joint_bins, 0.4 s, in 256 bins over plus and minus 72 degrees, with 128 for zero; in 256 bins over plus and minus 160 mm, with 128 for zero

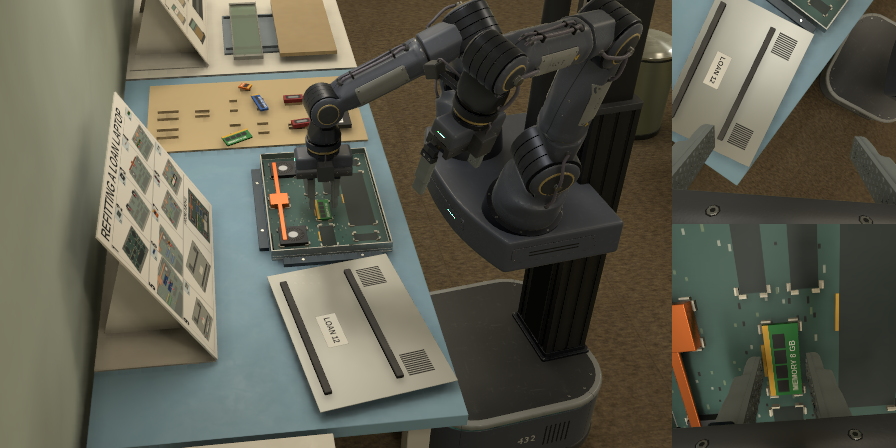R joints -70 70 -67 88 47 67 97, 456 38 816, 0 0 -100, -99 15 0, 34. L joints -2 1 -27 69 -1 102 -94, 359 412 1113, 11 -26 -96, -92 -39 0, 110. Torso joints 402. Base. Camera 866 1501 1907, -23 -76 -60, -96 28 1

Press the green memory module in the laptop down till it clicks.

128 129 129 128 128 127 128 21 128 128 128 128 128 128 128 255 128 128 128 128
